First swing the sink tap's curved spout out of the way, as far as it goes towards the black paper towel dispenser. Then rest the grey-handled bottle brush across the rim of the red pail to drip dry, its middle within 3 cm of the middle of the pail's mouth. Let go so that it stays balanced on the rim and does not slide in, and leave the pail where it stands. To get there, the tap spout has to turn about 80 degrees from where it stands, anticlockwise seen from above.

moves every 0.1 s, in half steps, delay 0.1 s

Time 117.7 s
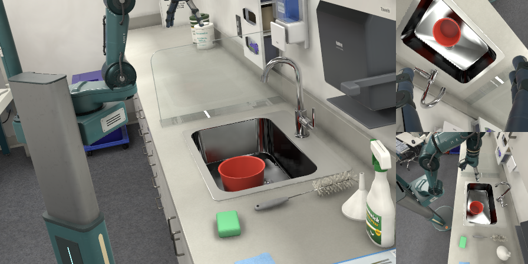C523 R479570659500600500417500555106t500437622i510562623m490562623e431542643

R498500499
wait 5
R498498501
hold
hold
hold
R498504499
R498516499e498516499
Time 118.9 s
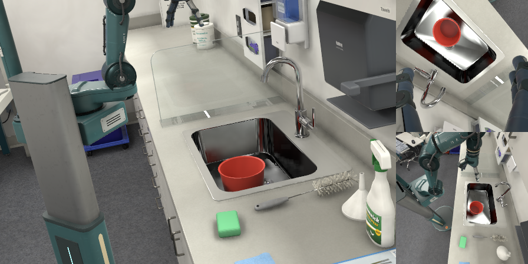C523 R479570659500600500417500555106t500437622i510562623m490562623e431542643

R496530499e500534500
R498544501e498542499
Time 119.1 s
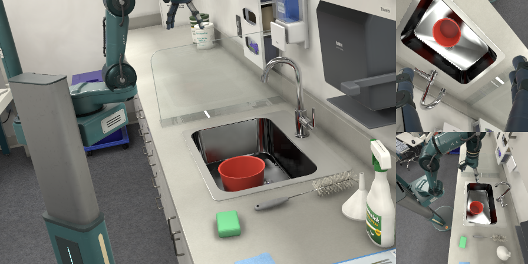C523 R478574659500600500417500555106t500437622i510562623m490562623e431545643

R498550501e495540497
R498548501e495540497
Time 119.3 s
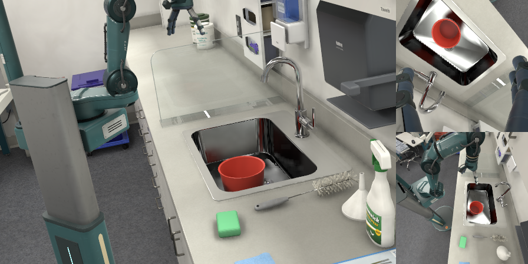C523 R479579659500600500417500555106t500437622i510562623m490562623e430549643

R498540499e500540500
R498538499e500540500
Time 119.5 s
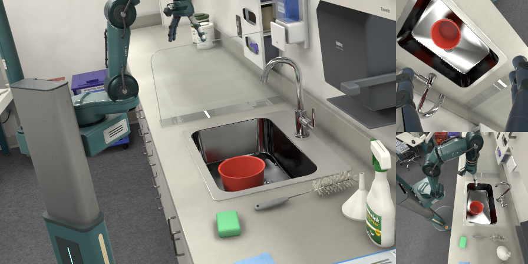C523 R479584659500600500417500555106t500437622i510562623m490562623e430554643

R498540501e500540500
R498538501e500540500
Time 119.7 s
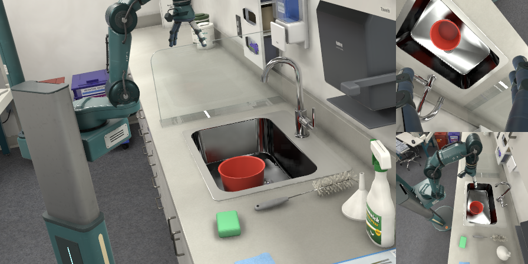C523 R479589659500600500417500555106t500437622i510562623m490562623e430558643

R498536499e500540500
R498530499e503540503
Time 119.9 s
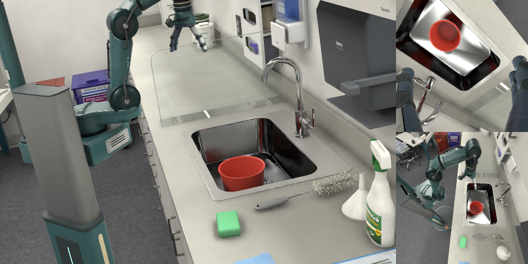C523 R479593659500600500417500555106t500437622i510562623m490562623e430563643

R498516501e507532504
hold
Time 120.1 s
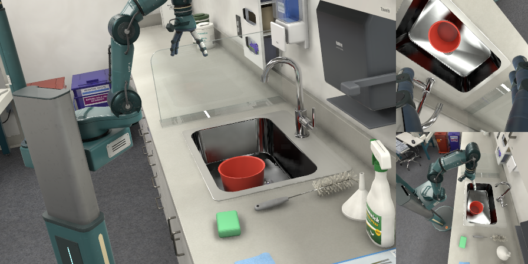C523 R479595659500600500417500555106t500437622i510562623m490562623e431566643

hold
hold
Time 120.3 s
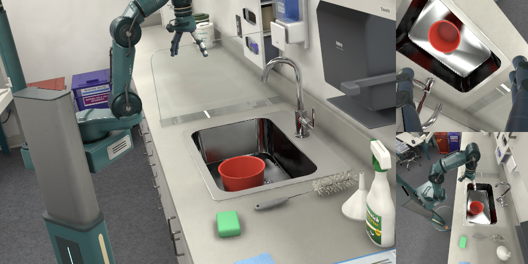C523 R479595659500600500417500555106t500437622i510562623m490562623e431567643

hold
R506506510501504496500t500501500i500499500m500499500
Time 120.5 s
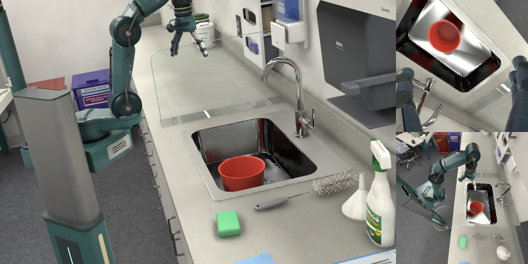C523 R479595659500600500417500555106t500437622i510562623m490562623e431567643

R514512524503510495500t500510500i500490500m500490500
R524520542506516491500t500512500i500488500m500488500
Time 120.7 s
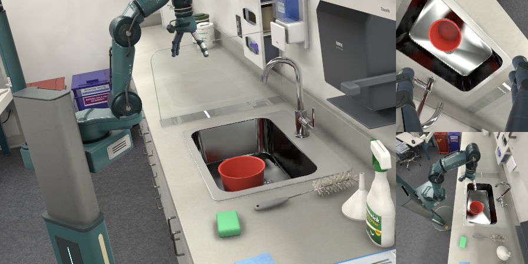C523 R480596662502600501418501558105t500440623i510559624m490559624e431567644

R533528554510520486500i500492500m500492500
R538534566511524482500t500505501i500497501m500497501
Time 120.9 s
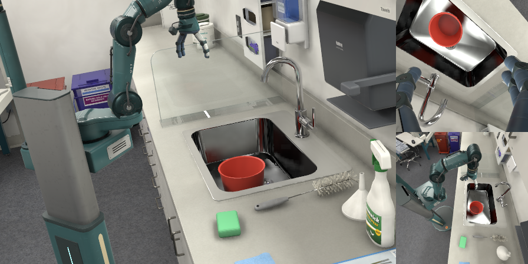C523 R484599668507600504423503564089t500448623i510551624m490551624e432567646

R543536571511526482500t500498500i500499500m500499500
R545538574513526481500t500500499i500498499m500498499
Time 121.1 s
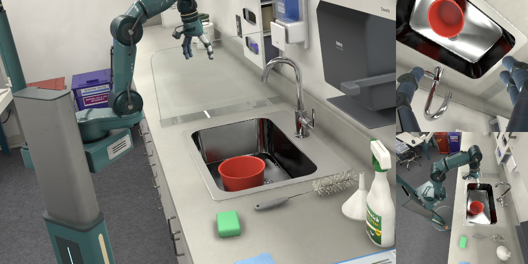C523 R489603675514599507430505571089t500448623i510551624m490551624e432567649

R547538574513528481500t500502499
R547538574513528481500t500510501i500494501m500494501
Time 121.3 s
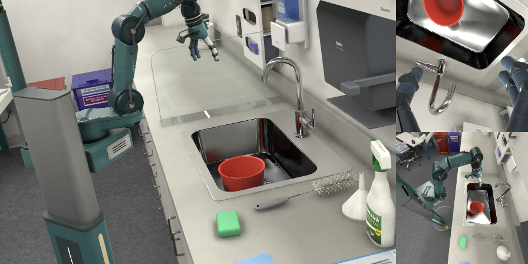C523 R494607684521597510438506578086t500449622i510549623m490549623e433567652

R547538574513528481500t500501500i500500499m500500499
R545538574513528481500i500501500m500501500
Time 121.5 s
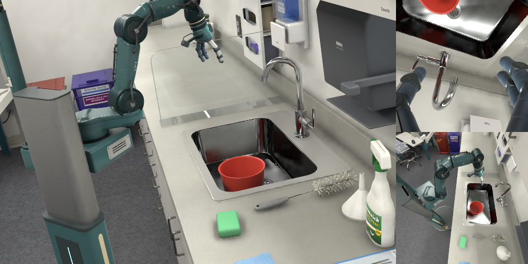C523 R500612692529595512447505585080t500453623i510547624m490547624e435568656

R545538574511526480500
R545538574511526480500
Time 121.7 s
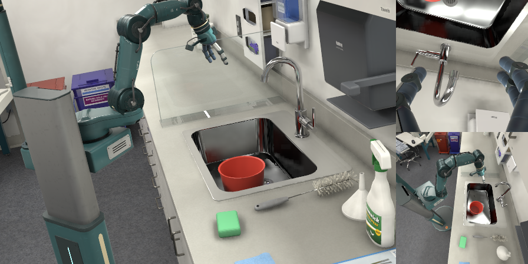C523 R505616700536592512456505590084t500450623i510549623m490549623e437569661

R545536572513528481500
R542532567513526481500
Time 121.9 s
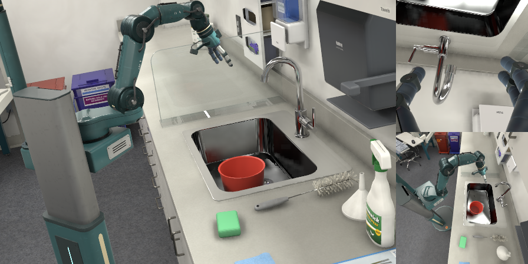C523 R510620708543589512466503594085t500450622i510549623m490549623e439571667

R537530557510522484500
R527522540507516487500
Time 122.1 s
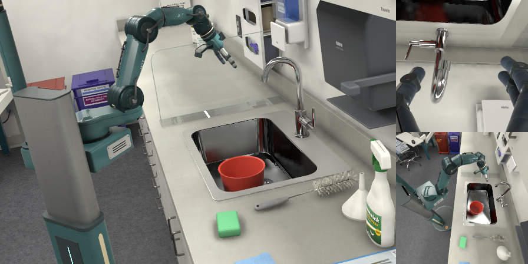C523 R515624715549586512474501597085t500450622i510549623m490549623e442573672

R516512525504510491500
R505504512
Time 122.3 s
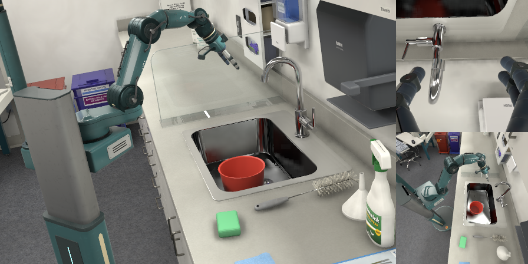C523 R517625718552585511478500598085t500450622i510549623m490549623e442574675

R501500502
R501498498501500498500
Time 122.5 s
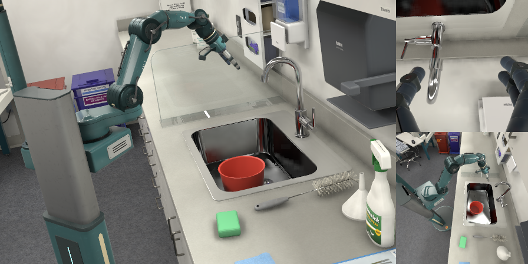C523 R517626719553584511479500598085t500450622i510549623m490549623e443575676

hold
hold
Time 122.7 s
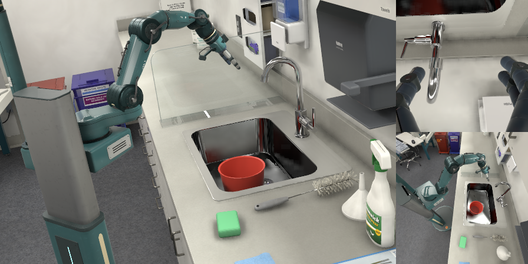C523 R517625719553584511479500598085t500450622i510549623m490549623e443575676

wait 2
R497498497
R495498495
hold
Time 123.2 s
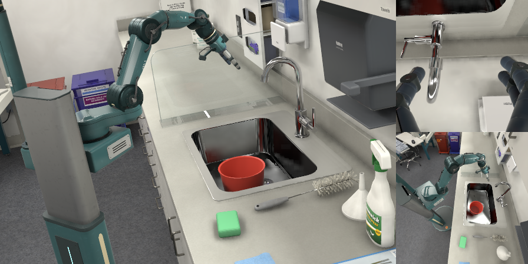C523 R517625719553584511479500598085t500450622i510549623m490549623e442574675

hold
hold
